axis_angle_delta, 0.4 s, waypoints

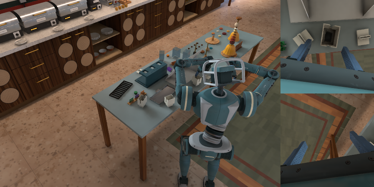R 397 -126 204, 0 0 -100, 0 100 0, 110. L 564 75 153, 29 25 -92, 62 -79 -2, 78. Base. Camera -1154 317 1362, 74 14 -66, 17 -98 -2

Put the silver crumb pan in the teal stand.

right position: 0.0 0.0 0.0
left position: 3.2 1.6 -7.8; rotation: -0.07 -0.55 0.83 3.7
